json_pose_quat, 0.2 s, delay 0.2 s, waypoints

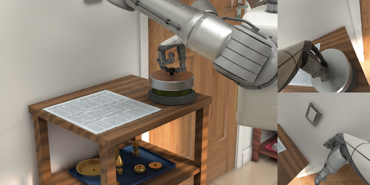R 585 -381 330, 0 0 -100, 100 0 0, 104, tips 9 -10 133, 25 112 135, 7 113 135, -11 113 131. L 419 -213 95, 0 0 -100, -100 -4 0, 10, tips 17 -33 122, 18 -68 123, 7 -48 67, -11 -47 60. Camera -114 1210 546, 40 -86 -33, -91 -42 -1
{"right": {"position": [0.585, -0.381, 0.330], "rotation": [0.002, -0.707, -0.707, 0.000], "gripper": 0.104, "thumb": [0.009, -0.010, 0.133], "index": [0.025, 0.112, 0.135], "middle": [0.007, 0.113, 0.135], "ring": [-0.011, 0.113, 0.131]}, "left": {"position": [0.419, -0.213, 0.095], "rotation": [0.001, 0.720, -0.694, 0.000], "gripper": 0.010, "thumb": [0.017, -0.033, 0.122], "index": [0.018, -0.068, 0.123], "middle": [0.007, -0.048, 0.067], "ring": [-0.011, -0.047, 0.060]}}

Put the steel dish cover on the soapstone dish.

{"right": {"rotation": [0.001, -0.707, -0.708, 0.000]}, "left": {"position": [0.417, -0.214, 0.067], "rotation": [-0.002, 0.721, -0.693, -0.001], "gripper": 0.000, "thumb": [0.018, -0.046, 0.118], "index": [0.020, -0.056, 0.117], "middle": [0.007, -0.048, 0.069], "ring": [-0.011, -0.046, 0.061]}}
